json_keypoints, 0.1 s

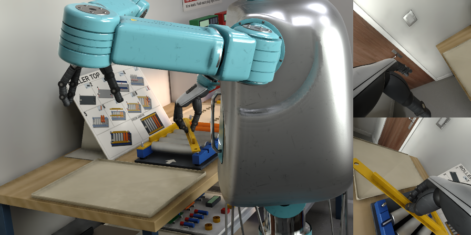R 279 -402 118, 0 0 -100, 98 22 0, 3, tips 15 41 124, 21 58 125, 4 59 125. L 412 89 336, 0 0 -100, -100 0 0, 96, tips 15 12 123, 21 -106 124, 4 -106 125. Base. Camera -1 1318 623, 18 -95 -26, -98 -16 -8
{"right": {"points": [278.3, -402.5, 238.1, 267.3, -404.5, 118.0, 290.0, -399.4, 118.1], "thumb": [14.8, 40.7, 123.9], "index": [20.8, 58.3, 125.2], "middle": [4.2, 59.5, 124.7]}, "left": {"points": [412.4, 88.7, 456.2, 354.3, 88.6, 336.3, 470.3, 88.7, 336.2], "thumb": [15.2, 12.0, 123.1], "index": [21.2, -105.7, 124.2], "middle": [4.1, -106.2, 125.3]}, "base": [0.0, 0.0, 0.000]}

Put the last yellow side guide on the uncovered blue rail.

{"right": {"points": [260.8, -425.9, 238.0, 251.3, -426.0, 118.0, 271.3, -425.1, 118.1], "thumb": [16.2, 54.8, 118.5], "index": [20.4, 49.0, 121.7], "middle": [4.4, 56.3, 123.3]}, "left": {"points": [412.2, 88.6, 456.3, 354.2, 88.7, 336.3, 470.2, 88.8, 336.3]}, "base": [0.0, -0.1, 0.000]}
